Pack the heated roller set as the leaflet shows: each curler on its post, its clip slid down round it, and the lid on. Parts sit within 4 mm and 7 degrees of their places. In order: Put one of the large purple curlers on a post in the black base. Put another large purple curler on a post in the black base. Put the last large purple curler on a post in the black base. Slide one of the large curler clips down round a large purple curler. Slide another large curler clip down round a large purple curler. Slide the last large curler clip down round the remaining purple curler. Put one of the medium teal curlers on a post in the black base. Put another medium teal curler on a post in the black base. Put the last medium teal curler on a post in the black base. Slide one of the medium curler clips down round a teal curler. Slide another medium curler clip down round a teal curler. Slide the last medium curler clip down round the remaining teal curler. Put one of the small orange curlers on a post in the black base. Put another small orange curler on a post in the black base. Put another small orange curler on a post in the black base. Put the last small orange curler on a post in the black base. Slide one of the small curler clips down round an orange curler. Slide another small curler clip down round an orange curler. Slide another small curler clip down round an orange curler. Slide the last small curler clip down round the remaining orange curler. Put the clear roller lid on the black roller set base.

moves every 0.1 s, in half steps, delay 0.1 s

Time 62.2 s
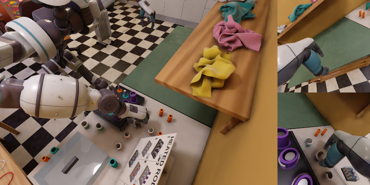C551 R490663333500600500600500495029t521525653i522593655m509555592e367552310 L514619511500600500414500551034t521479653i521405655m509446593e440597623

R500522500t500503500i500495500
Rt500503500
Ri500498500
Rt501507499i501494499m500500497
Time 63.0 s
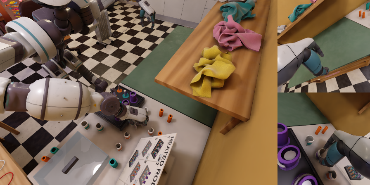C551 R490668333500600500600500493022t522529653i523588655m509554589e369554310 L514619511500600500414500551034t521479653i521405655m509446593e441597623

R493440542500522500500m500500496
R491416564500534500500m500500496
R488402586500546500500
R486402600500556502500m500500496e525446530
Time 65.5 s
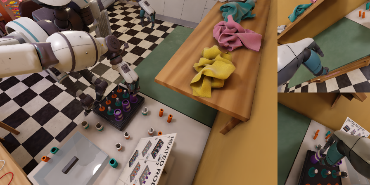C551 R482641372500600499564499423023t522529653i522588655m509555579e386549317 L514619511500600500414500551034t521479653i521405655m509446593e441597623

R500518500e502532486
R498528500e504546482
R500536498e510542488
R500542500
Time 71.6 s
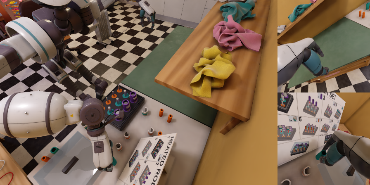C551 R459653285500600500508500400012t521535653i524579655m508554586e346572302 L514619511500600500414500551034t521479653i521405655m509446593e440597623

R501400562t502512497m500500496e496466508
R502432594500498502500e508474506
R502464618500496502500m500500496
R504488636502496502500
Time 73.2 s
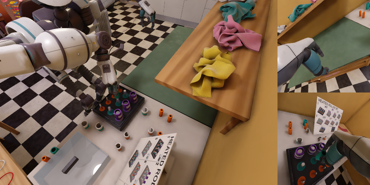C551 R459637367500600499516499401012t521535653i524579655m509555579e381551314 L514619511500600500414500551034t521479653i521405655m509446593e441597623

R500506500
R500504500502500500500
hold
hold
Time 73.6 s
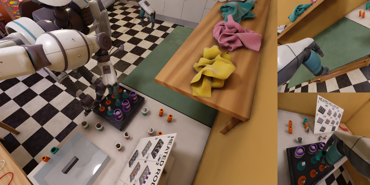C551 R459639367500600500516500401012t521535653i524579655m509555579e381552314 L514619511500600500414500551034t521479653i521405655m509446593e441597623

hold
R498508502498500498500
R498516502496498498500
R498518502496498500500
R500514500498500500500
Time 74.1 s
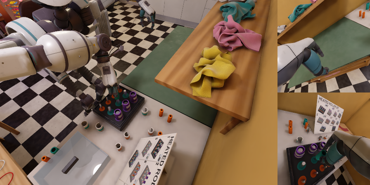C551 R459640367501600499516499401012t521535653i524579655m509555579e382552314 L514619511500600500414500551034t521479653i521405655m509446593e441597623

R500514500
R500518500
R498528500e512520498
R500538500t503511498m500501500
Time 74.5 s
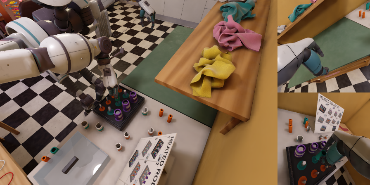C551 R459644367501600498516498401012t521535653i524579655m509555579e383553314 L514619511500600500414500551034t521479653i521405655m509446593e441597623

R500542500
R500540500
R500530500
R500520500
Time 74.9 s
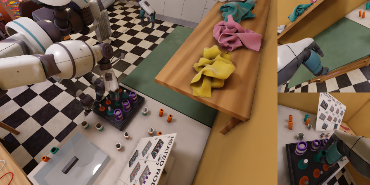C551 R459652367501600498516498401013t523535653i524579655m509556579e386558314 L514619511500600500414500551034t521479653i521405655m509446593e441597623

hold
hold
R500504500
hold
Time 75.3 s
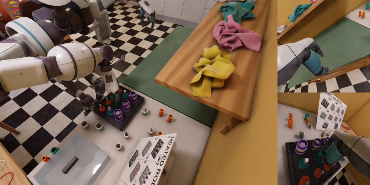C551 R459654367501600498516498401013t523535653i523579655m509556579e387559314 L514619511500600500414500551034t521479653i521405655m509446593e441597623

Rt501509498i501492498
Rt500503499i500497499
R500502500t500499500i500501500
hold
R500498500t500499500
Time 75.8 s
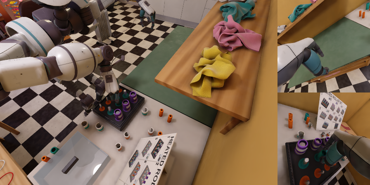C551 R459654367501600498516498401014t522534653i523581655m509556579e387559314 L514619511500600500414500551034t521479653i521405655m509446593e441597623

R500482500t501499500i500501500
R496466498t501497500i500503500e482486498
R486462484500504500500t500493500i499508500m500499504e466490491
R471472463500508500500t499494500m500499508e446496483
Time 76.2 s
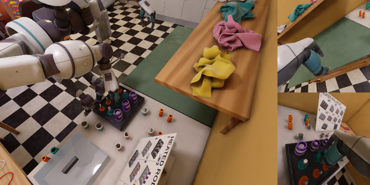C551 R459650366501600498516498401018t523531653i523583655m509556579e385557314 L514619511500600500414500551034t521479653i521405655m509446593e441597623

R449484437500512500500t499497500i499504500m500498509e414504472
R431494417500516500500m500500508e389518466
R416500402500520500500m500500503e369532466
R406500396500522500500m500500503e352536471
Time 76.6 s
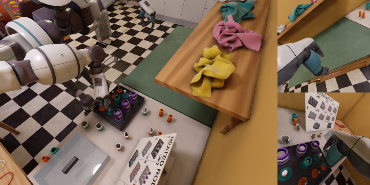C551 R447647352501600498506498400024t522527653i522589655m509554589e368558308 L514619511500600500414500551034t521479653i521405655m509446593e440597623

R400500396500522500500m500500503e342546479
R398500400500522502500e344554489
R396500402500522502500e346562501
R396500406500522502500e350570511
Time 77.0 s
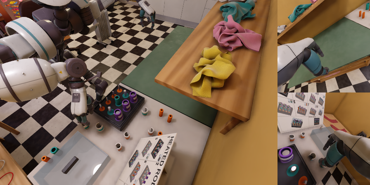C551 R426647330501600499490499400024t522527653i522589655m509554592e335568303 L514619511500600500414500551034t521479653i521405655m509446593e440597623

R392504408498522500500
R390512410498522500500
R392522414498520502500
R399530422500520502500
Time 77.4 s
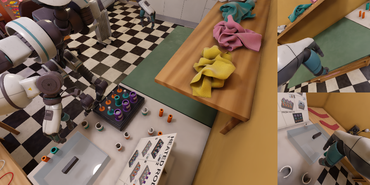C551 R404648311501600500475500403024t522527653i522589655m509554592e303586308 L514619511500600500414500551034t521479653i521405655m509446593e440597623

R417536440500516502500
R441534459498512502500
R466526475
R488516490
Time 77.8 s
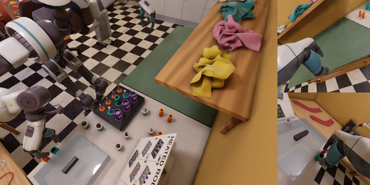C551 R388655300501600501465501406024t522527653i522589655m509554592e284602316 L514619511500600500414500551034t521479653i521405655m509446593e440597623

R498506498
R500502498
hold
hold
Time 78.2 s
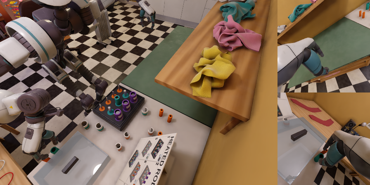C551 R387657299500600500465500406024t522527653i522589655m509554592e282604317 L514619511500600500414500551034t521479653i521405655m509446593e441597623

hold
R498514504t499502500i500497500
R494528508t500506500i501494500
R494534506
R498532502t500505500i501494500
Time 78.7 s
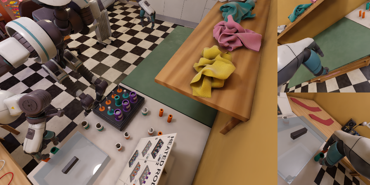C551 R387660300500600500465500406021t521529653i523586655m509554592e282604318 L514619511500600500414500551034t521479653i521405655m509446593e441597623

R500520500t499504500i500494500
R500508500t499504500i500494500
Rt500501500i500498500
Rt501505498i501495498m500500499
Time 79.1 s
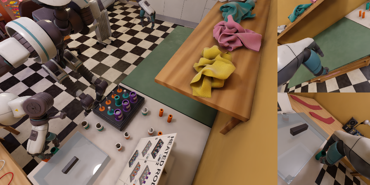C551 R386664300500600500465500406013t521534654i523580655m509554592e282605318 L514619511500600500414500551034t521479653i521405655m509446593e441597623

Rt501509497i501491497m500500496
R500498500t501512497i501488497
R502482500i502489497m500500496
R504462502m500500496
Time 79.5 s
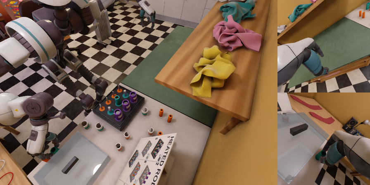C551 R386664300500600500465500406012t521535653i523579655m509554589e282605318 L514619511500600500414500551034t521479653i521405655m509446593e441597623

R514434512m500500496
R528412525500496500500m500500496
R551406541500492500500
R571418557500488502500m500500496
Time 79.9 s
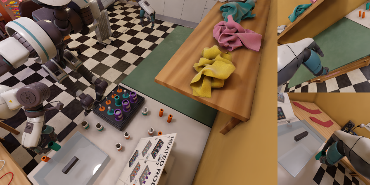C551 R390649303501600500466500406012t521535653i524579655m509554584e285602316 L514619511500600500414500551034t521479653i521405655m509446593e441597623

R591446572502486502500e605400452
R601474580502484502500e623396458
R604494586502484500500m500501498e637402466
R604496586502484500500e642406477
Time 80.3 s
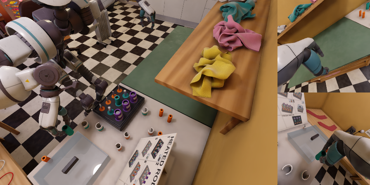C551 R409639319500600499476499403012t521535653i524579655m509554581e305582307 L514619511500600500414500551034t521479653i521405655m509446593e441597623

R604498586502482500500e646418487
R602498586502482500500e646428497
R603498584502484498500e644438507
R599500582502484498500
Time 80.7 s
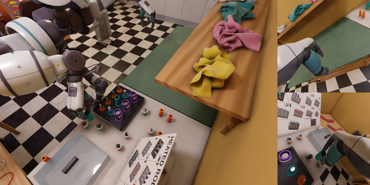C551 R430639337499600499488499401012t521535653i524579655m509555579e336564304 L514619511500600500414500551034t521479653i521405655m509446593e441597623

R587500572502486500500e620438526
R569498557502488500500e593444530
R545496539502492498500e556464521
R526498522
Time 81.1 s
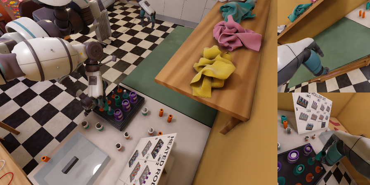C551 R447638350499600499497499400012t521535653i524579655m509555579e362552309 L514619512500600500414500551034t521479653i521405655m509446593e441597623

hold
hold
R500500500t502512497m500501499
hold
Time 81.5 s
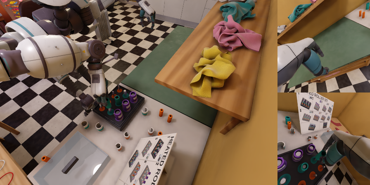C551 R449638352500600500498500400012t521535653i524579655m509555579e366550311 L514619511500600500414500551034t521479653i521405655m509446593e441597623

hold
hold
hold
R500508500
R498514500498498500500
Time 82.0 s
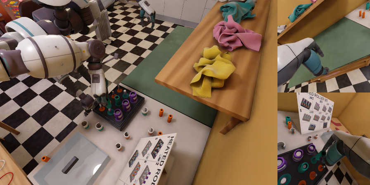C551 R449638352500600500498500400013t522535653i524579655m509556578e366550311 L514619511500600500414500551034t521479653i521405655m509446593e441597623

R498514500
R500512500
R500514500
R500518500
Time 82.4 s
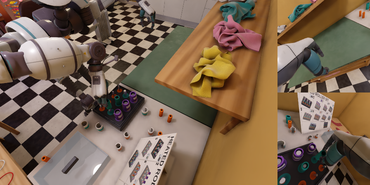C551 R449641352500600499499499400013t522535653i524579655m509556578e367551311 L514619511500600500414500551034t521479653i521405655m509446593e441597623

R500528500
R500538500
R500542500e514522494
R500540500e514524494
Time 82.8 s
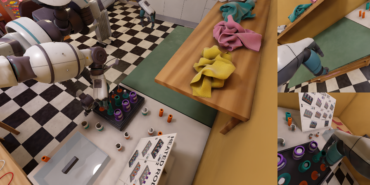C551 R449648352500600499499499400013t522535653i524579655m509556578e369553310 L514619511500600500414500551034t521479653i521405655m509446593e441597623

R500530498
R500520500
R500510500
hold
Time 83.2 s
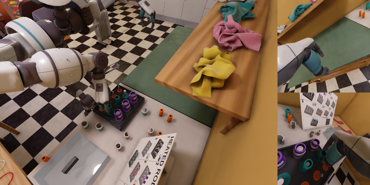C551 R449654352500600499499499400013t522535653i524579655m509556578e371556309 L514619511500600500414500551034t521479653i521405655m509446593e441597623

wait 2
R500500500t501506499i500495499
Rt500501500i500500501
Rt500499500i500501500
R500498500
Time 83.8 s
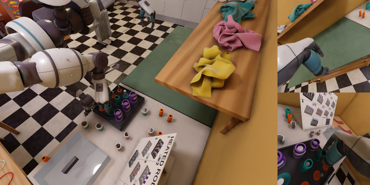C551 R449654352500600499499499400014t522535653i523580655m509556578e371556309 L514619511500600500414500551034t521479653i521405655m509446593e440597623

R500482500t500499500i500500499
R502464498t500499500i500501500
R512452492500492502500t500495500i499505500m500500501
R526452486500482506500t500493500i499508500m500499506
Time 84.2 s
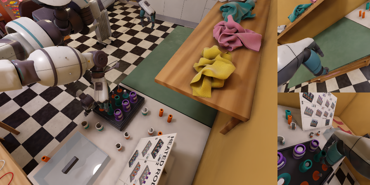C551 R449650352500600499499499400016t522533653i524581655m509556578e370555310 L514619511500600500414500551034t521479653i521405655m509446593e441597623

R546468475498470512500t500495500i499506500m500500507e498488504
R565488465498458516500t500498500m500500507e508498502
R581500457496446520500m500500507e520500504
R589502454494440520500m500499506e524498506
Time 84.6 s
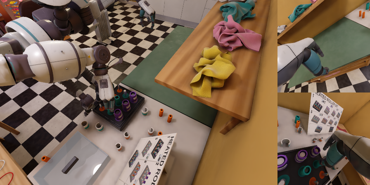C551 R458643347492600498520499402025t521527653i522588655m509556585e369552311 L514619512500600500414500551034t521479653i521405655m509446593e441597623

R591502454490438520500m500500503e530498509
R589500454488438518500m500500502e530500509
R589500456486436516500m500500502e528500509
R589502456484436514500e526502506
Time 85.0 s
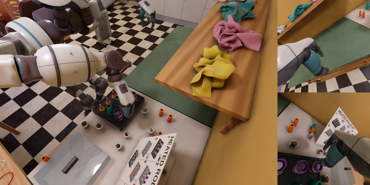C551 R476643337480597485560500420025t521527653i522588655m509555591e376551313 L514619511500600500414500551034t521479653i521405655m509446593e441597623

R587502456482436512500m500499501e522510502
R587502454482436510500e514536490
R585506456480436506500e512542488
R583508453478438504500e510530492
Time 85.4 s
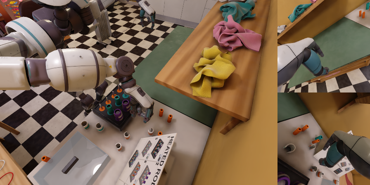C551 R495643327481591464589501455024t521527653i522588655m509554593e382553314 L514619512500600500414500551034t521479653i521405655m509446593e441597623

R581512453478436502500
R579522455478436500500
R575534455480440498500
R567548459482446496500e508552486
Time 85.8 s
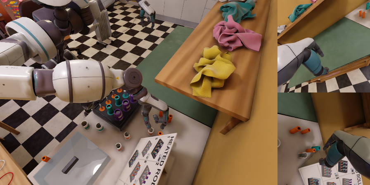C551 R513645317499584445600501499024t521527653i522588655m509554593e385558313 L514619511500600500414500551034t521479653i521405655m509446593e441597623

R551554467486458496500e502570480
R534550477490470496500e500560484
R518534486494482496500
R506518496
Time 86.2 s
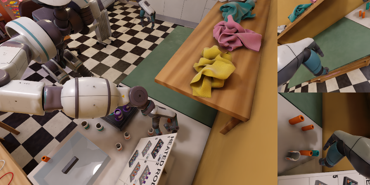C551 R525655309517577439596501529024t521527653i522588655m509554593e388569311 L514619511500600500414500551034t521479653i521405655m509446593e440597623

R500510500500496498500
R500506500
hold
hold
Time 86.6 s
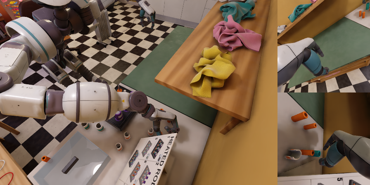C551 R526657309521576439594500533024t521527653i522588655m509554593e388571311 L514619512500600500414500551034t521479653i521405655m509446593e441597623

hold
hold
R504514498t500503500i500496500
R508528496t500505500i500494500
R506536498
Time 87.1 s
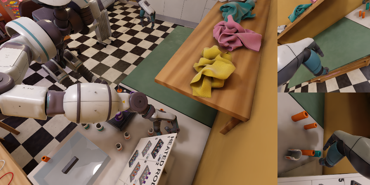C551 R527659309521576439594500533022t521528653i523587655m509554592e388571311 L514619512500600500414500551034t521479653i521405655m509446593e441597623

R502532500t500504500i501494500
R500518500t500503500i501494500
Rt500503500i501494500
R500500500t500501500i500498500
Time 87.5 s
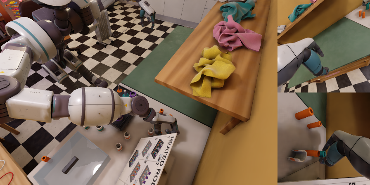C551 R528664308521576439594500533015t522532653i523580655m509554592e390575311 L514619511500600500414500551034t521479653i521405655m509446593e441597623

Rt500505499i500495498m500500499
Rt501509498i501491497m500500496
R500498500t501512497i502489497
R500486506m500500496
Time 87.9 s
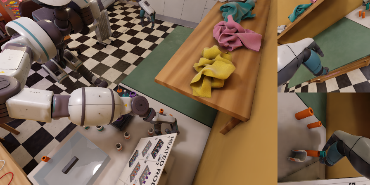C551 R528664308521576439594500533013t522533653i523579655m509554590e390575311 L514619511500600500414500551034t521479653i521405655m509446593e441597623

R502470514500502500500t501512497i502489497m500500496
R501444528m500500496
R497424542500504500500i501488497m500500496
R479422556500506500500e484460504
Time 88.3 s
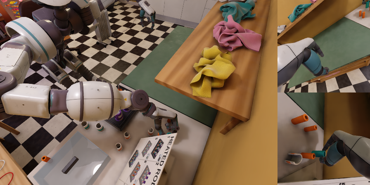C551 R528656312521576439595500532012t522534653i524579655m509554585e390571311 L514619511500600500414500551034t521479653i521405655m509446593e441597623

R459434565500508500500t501510498m500500496
R437450569500508500500
R423462575500510500500
R417472581500510502500m500501498
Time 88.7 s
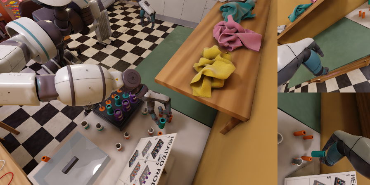C551 R517643326518576438596499527012t522534653i523579655m509554581e384563311 L514619511500600500414500551034t521479653i521405655m509446593e441597623

R416476583500512502500e472478497
R416480583500512502500e480484500
R414484582500512502500e486482502
R416486585500512502500e496478506
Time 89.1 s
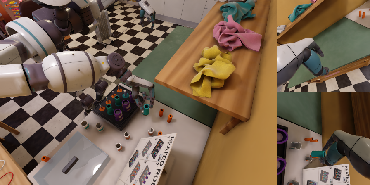C551 R499638343514576437598499520013t522534653i523579655m509555579e377559310 L514619511500600500414500551034t521479653i521405655m509446593e441597623

R418488587500512502500e508472512
R420494591500512502500e520474514
R424496593500512502500e534476519
R432508591500512502500e552480525
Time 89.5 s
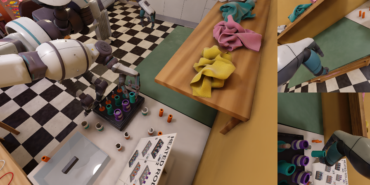C551 R481635361509576436599499512013t522534653i523579655m509555579e377554312 L514619511500600500414500551034t521479653i521405655m509446593e441597623

R444518587500512504500e570504523
R465518577500512504500e578526519
R481512564500512502500e576520523
R489508546500512502500e562510523
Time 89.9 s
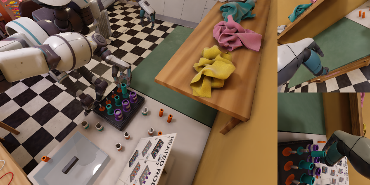C551 R471638378503576435600499504013t522534653i523579655m509555579e389555316 L514619511500600500414500551034t521479653i521405655m509446593e441597623

R493504528500510502500e544510519
R496502514
hold
hold
